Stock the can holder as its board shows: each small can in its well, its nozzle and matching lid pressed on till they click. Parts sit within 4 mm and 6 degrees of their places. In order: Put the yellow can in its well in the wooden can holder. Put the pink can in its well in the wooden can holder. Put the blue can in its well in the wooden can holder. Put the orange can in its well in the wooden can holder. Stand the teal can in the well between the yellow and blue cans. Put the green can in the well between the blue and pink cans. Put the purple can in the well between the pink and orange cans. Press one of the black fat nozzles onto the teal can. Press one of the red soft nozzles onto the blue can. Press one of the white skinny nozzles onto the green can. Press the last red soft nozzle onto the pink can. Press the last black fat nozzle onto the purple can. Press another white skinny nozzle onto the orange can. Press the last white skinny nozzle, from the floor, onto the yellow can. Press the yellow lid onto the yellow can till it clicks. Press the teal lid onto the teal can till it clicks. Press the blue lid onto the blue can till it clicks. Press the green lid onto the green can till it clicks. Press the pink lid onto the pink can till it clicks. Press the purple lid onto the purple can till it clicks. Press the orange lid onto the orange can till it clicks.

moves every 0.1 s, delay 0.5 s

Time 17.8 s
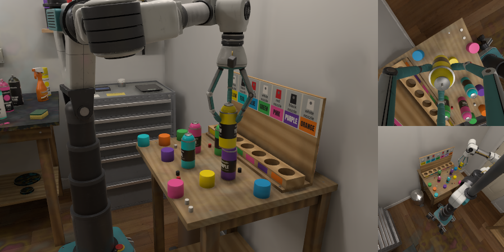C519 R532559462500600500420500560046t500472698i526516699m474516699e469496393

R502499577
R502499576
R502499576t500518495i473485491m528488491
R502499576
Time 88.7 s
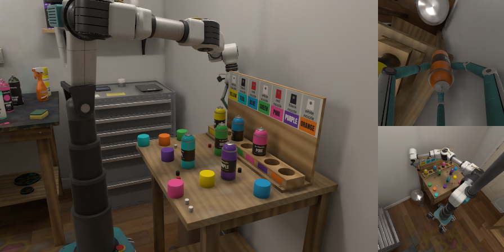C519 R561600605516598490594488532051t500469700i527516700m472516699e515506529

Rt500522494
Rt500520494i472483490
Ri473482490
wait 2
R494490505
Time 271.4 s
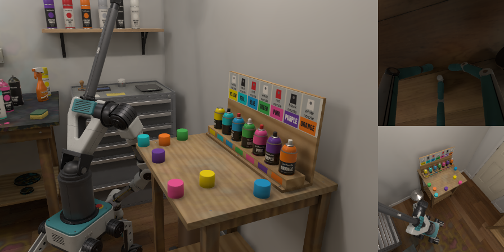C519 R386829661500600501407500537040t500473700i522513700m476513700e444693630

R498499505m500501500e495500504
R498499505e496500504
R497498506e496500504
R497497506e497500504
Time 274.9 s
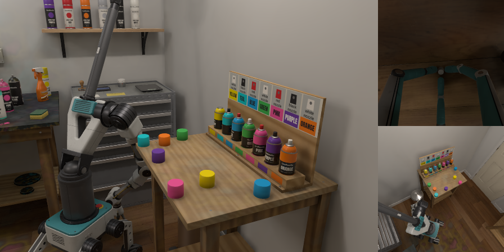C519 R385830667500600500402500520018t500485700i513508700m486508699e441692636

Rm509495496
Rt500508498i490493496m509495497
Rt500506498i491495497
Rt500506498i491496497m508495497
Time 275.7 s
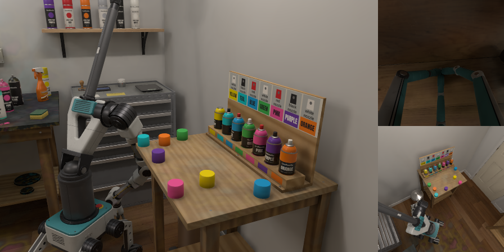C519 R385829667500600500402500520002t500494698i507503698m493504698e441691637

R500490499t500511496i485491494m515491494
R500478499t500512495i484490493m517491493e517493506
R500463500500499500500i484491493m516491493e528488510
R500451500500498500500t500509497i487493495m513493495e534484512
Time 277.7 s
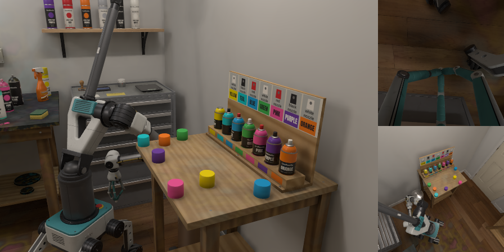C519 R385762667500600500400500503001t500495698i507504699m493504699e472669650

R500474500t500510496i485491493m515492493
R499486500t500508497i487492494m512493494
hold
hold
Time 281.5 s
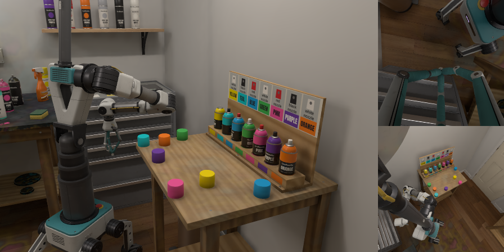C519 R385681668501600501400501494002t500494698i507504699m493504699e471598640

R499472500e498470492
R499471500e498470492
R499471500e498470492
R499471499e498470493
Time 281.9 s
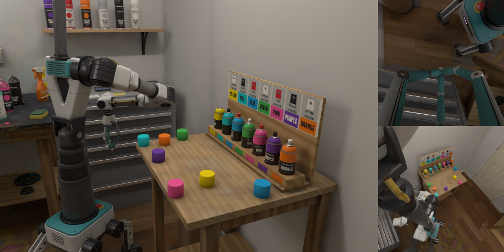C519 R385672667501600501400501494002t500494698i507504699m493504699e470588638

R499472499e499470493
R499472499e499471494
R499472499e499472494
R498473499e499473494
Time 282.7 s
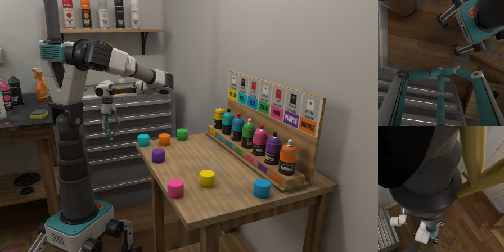C519 R385655667501600501400501494002t500494698i507504699m493504699e468569633

R498471499e500473495
R498472499e500474495
R499475500e500476494
R499478500e499478494
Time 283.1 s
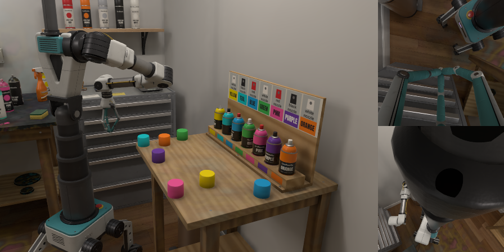C519 R385647667501600501400501494002t500494698i507504699m493504699e468561632

R499482500e500483494
R499486499e500490494
hold
hold
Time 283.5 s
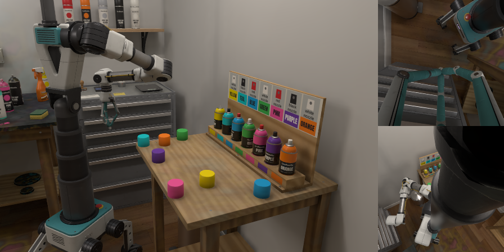C519 R385638667500600500400500494002t500494698i507504699m493504699e467552631

R498497499
hold
R498498500
hold
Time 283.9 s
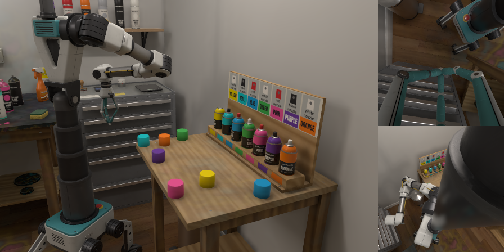C519 R385633667500600500400500494002t500494698i507504699m493504699e466547629

hold
R505489503
R511478506
R519464511
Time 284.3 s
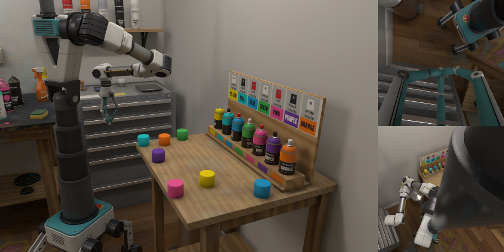C519 R385632667500600500400500494002t500494698i507504699m493504699e466546629

R526453515
R530446517
R532442519
R533440519
R533439519500500500500
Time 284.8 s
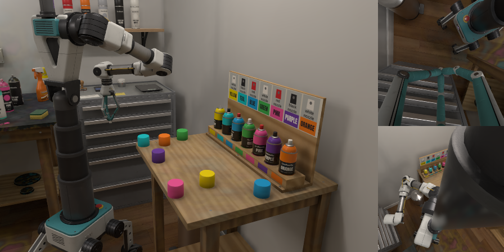C519 R387628668500600500400500494002t500494698i507504699m493504699e467545629

R532439519
R533440519
R533440519
R533440519
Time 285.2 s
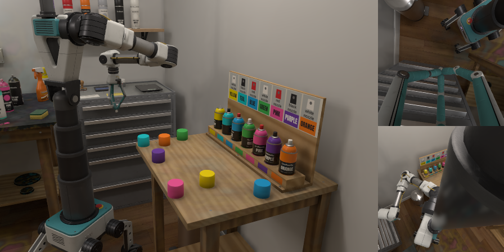C519 R397612674500600500400500494002t500494698i507504699m493504699e474535628

R532439519
R532440519e509463494
R531441519
R530445517500501500500
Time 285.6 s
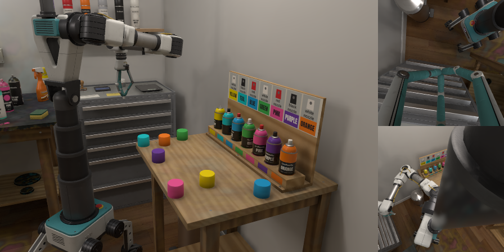C519 R407593680500600500400500494002t500494698i507504699m493504699e480523625

R524453514
R518464510
R510478506
R505488503
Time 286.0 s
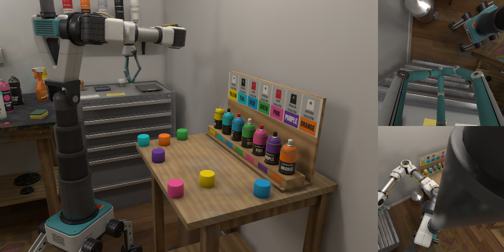C519 R418575686500600500400500494002t500494698i507504699m493504699e484511623

hold
hold
hold
hold
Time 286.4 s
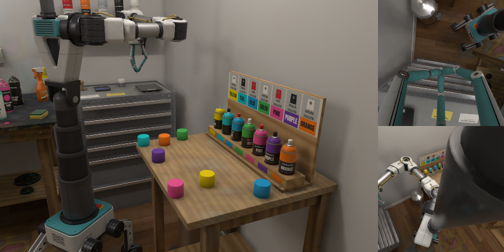C519 R426561691500600500400500495002t500494698i507504699m493504699e485503622

hold
hold
R497499500
R496499500
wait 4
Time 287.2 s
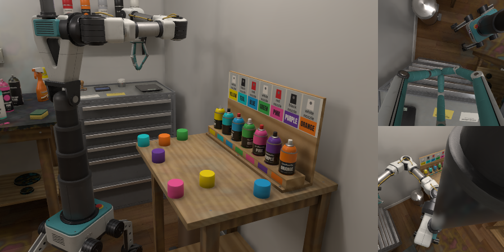C519 R427559691500600500400500495002t500494698i507504699m493504699e485501622

B496499496
B486494484
B472487468
B459482453
B451479445
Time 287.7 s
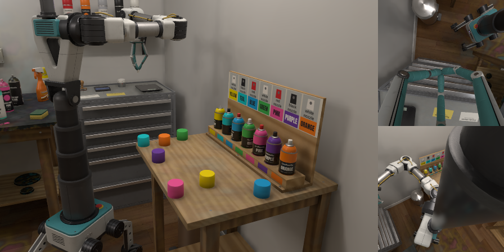C519 R427559691500600500400500495002t500494698i507504699m493504699e485501622

B449478443
B453480447
B463485458
B477492473
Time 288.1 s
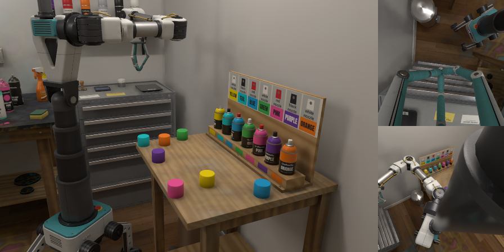C519 R430559683500600499400500500002t500494698i507504699m493504699e486501610

B491496487
B498492488
B498479476
B495464460
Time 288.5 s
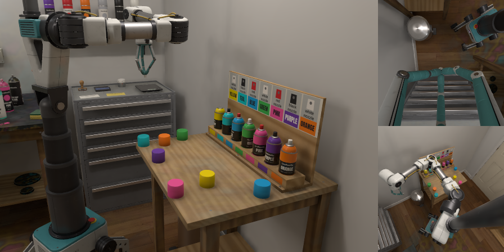C519 R445559645499600501401499516002t500494698i507504699m493504699e487501566

B493451446
B491443436
B490439431
B489440430
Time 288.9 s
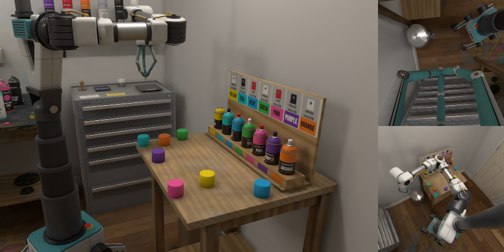C519 R447559635500600500402500522002t500494698i507504699m493504699e485501553

B490444433
B490451439
B492460449
B494471463
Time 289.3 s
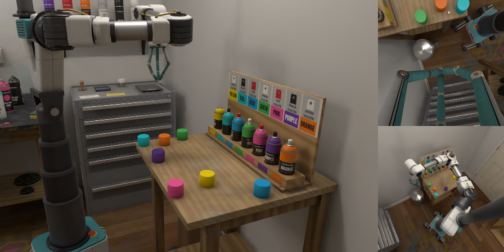C519 R470559605500600500407500536002t500494698i507504699m493504699e496502515

B497483479
hold
hold
R498499503
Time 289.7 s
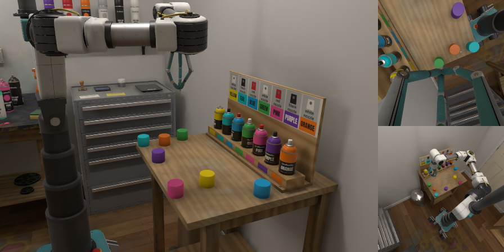C519 R494559557499600501416499554002t500494698i507504699m493504699e501501468

hold
hold
hold
hold
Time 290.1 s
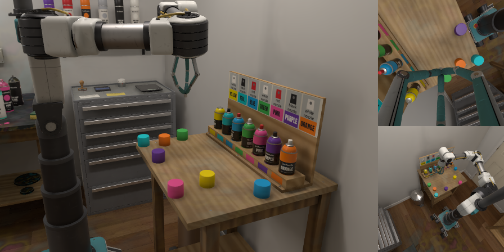C519 R499559541500600501420499560002t500494698i507504699m493504699e500501454

hold
hold
hold
R504500507 B500500500
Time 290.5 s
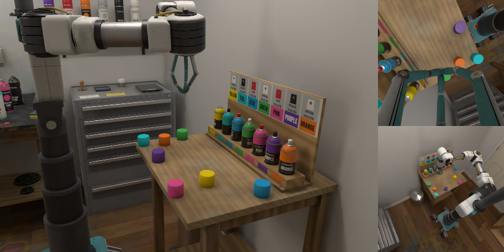C519 R498559544500600500420500560002t500494698i507504699m493504699e499501453

R512501514
R523506524
R532512533
R538516540
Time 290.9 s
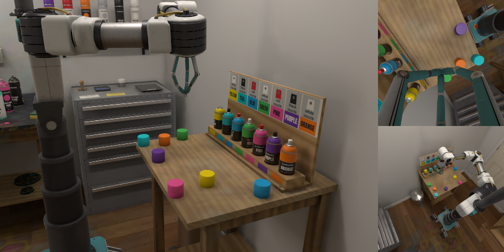C519 R499559542500600500420500560002t500494698i507504699m493504699e500501452

R542518544
R543518545t500510496i485491493m514492494
R544519545t500512495i483490492m517491492e495506549
R543520544t500514494i481489490m519489491e493504554
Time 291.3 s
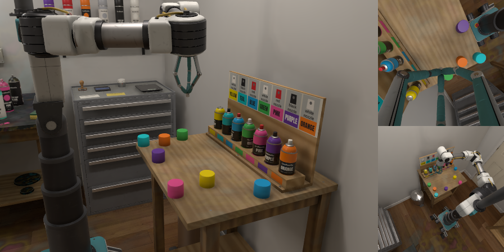C519 R502560545500600500420500560002t500494698i507504699m493504699e500502455

R544519544i481489491e489504556
R542518543t500513495e486503561
R539517540
R529516531
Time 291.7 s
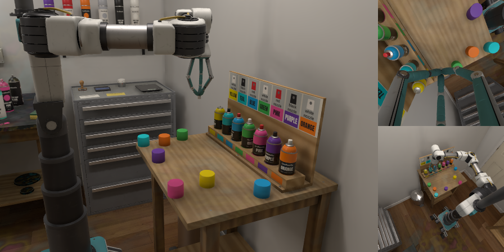C519 R515565558499600500420499560002t500495698i507504699m493504699e500504469

R519514521
R510510511
Rt500508497i487492494m512493495
hold
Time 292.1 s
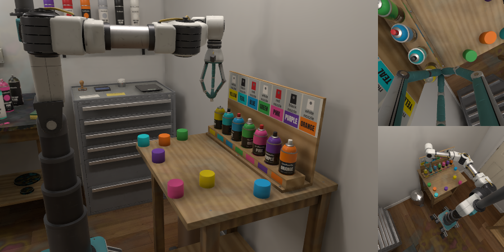C519 R529572572499600500420499560001t500495698i507504699m493504699e497505487

R499500500500501499500
hold
hold
hold
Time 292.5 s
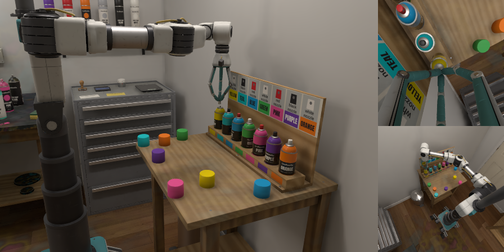C519 R537577581499600500420499560001t500495698i507504699m493504699e492507500

R498501500
R498504500
R499506500
R499507500
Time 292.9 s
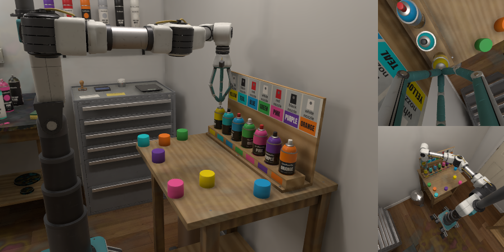C519 R538578581500600500420500560002t500495698i507504699m493504699e492507501

R498507500
R498509500t500510496i485491493m514492493
R498511500t500512495i483490492m517491492
R498513500t500513495i481489491m518489492
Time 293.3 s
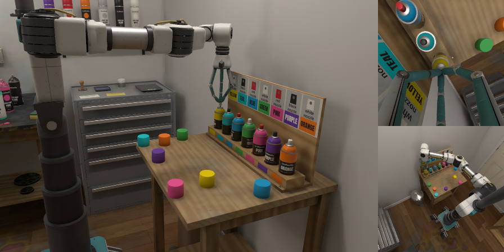C519 R538578581500600500420500560002t500495698i507504699m493504699e492508500

R499515500t500513495
R499516500
hold
hold
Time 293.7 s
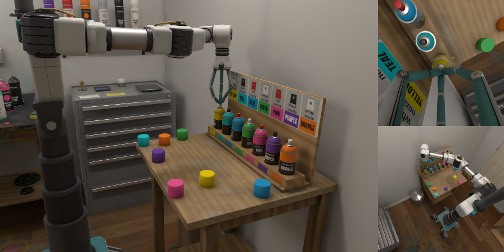C519 R538580581500600500420500560002t500495698i507504699m493504698e492508500

R498510500
R498506500
R498502500
R498498500
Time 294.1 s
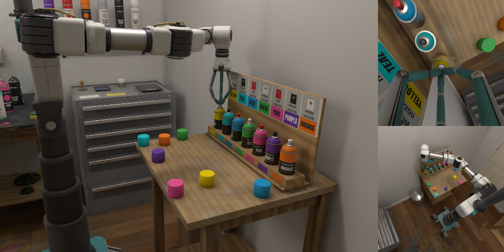C519 R538581581501600501420500560002t500494698i507504698m493503698e492509501

R498496500
R498493500
R498492500t500512496i484491493m516492493
R498490500t500509497i487493495m513493495
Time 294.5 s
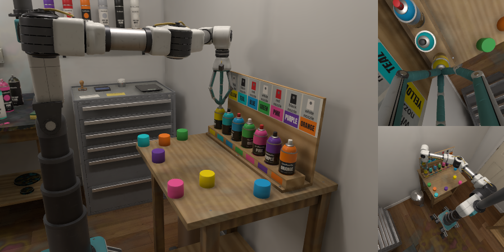C519 R538581581500600500420500560002t500494698i507503698m493503698e491509501

hold
hold
hold
hold
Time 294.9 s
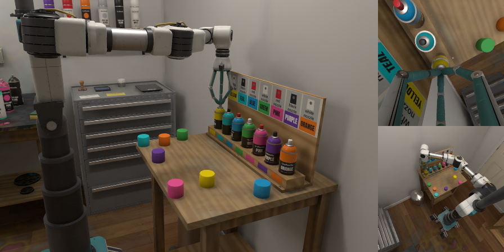C519 R538580581500600500420500560002t500494698i507504698m493503699e491509501

R498502500
R498506500t500511496i485492493m515492493
R498507500t500509496i487493494m512493494
hold
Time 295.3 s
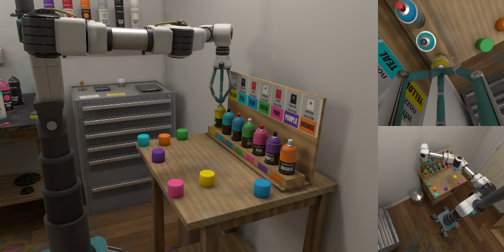C519 R538579581500600500420500560002t500494698i507504699m493503699e492508501

Rt500511496i485492493m515492493
Rt500509497i487493495m513494495
hold
hold
hold
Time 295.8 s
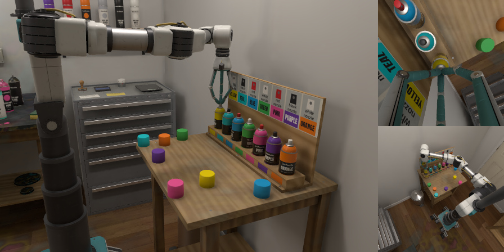C519 R538580581500600500420500560002t500494698i507504699m493503699e492509500

R498498500m512494495
R498496500t500504498i493496496m507496496
R498494500t500495500i502501499m498502499
R499491500t500489501i509505501m492505501
Rt500488502i510506502m491506502
R498495501t500493501
Ri502502500
R498498501
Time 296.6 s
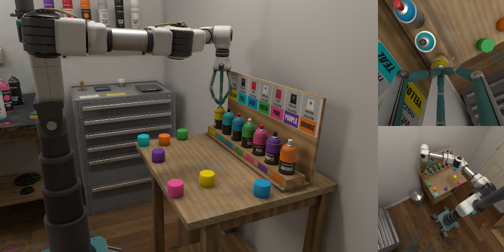C519 R538580581500600500420500560002t500494698i507503699m493503699e492509501

hold
hold
hold
hold
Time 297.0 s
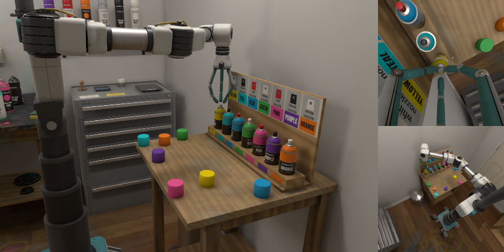C519 R538578581500600500420500560023t500482700i516509700m485509699e492508500

R498499499
hold
hold
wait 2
R497491494t500494500i505503500m495503500e503493493
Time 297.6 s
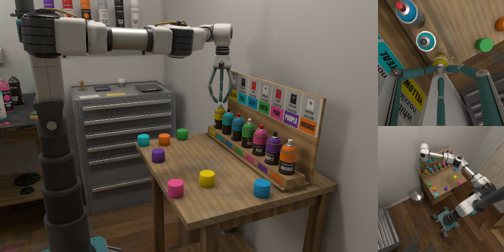C519 R538578581500600500420500560024t500481699i516509699m485509700e492508501

R496485486t500489500i510506500m490506500
R493489469t500485500i514508500m486508500
R490500453t500488500i512507500m488507500
R488510441t500493500i507504500
R487514435
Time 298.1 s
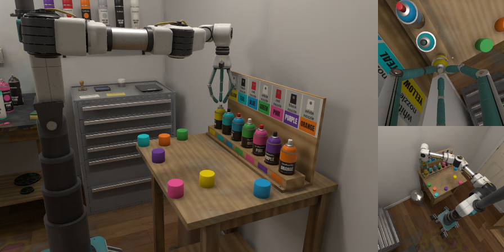C519 R538578581500600500420500560024t500481699i516509699m485509700e492508500

R485515433
R484516433e504510427
R485516433
R485516433
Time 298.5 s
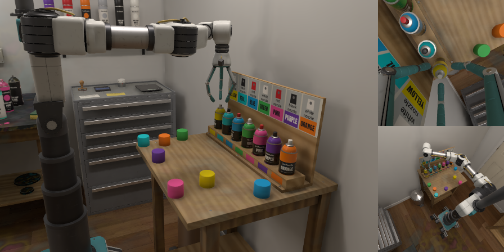C519 R537576573501600500420500560056t500465699i530517700m470517700e496507490

R485516433
R485516433
R485516432
R485516433
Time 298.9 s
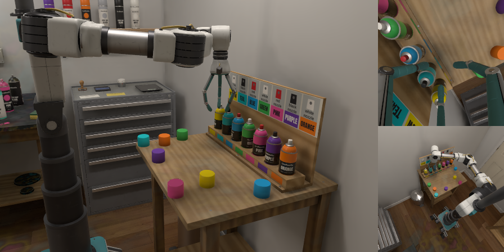C519 R533581552501600500420500560062t500463699i532519699m468519700e500511466

R485516433e478502437
R486516433e475500439
R486516432e472499441
R486516433e468498441
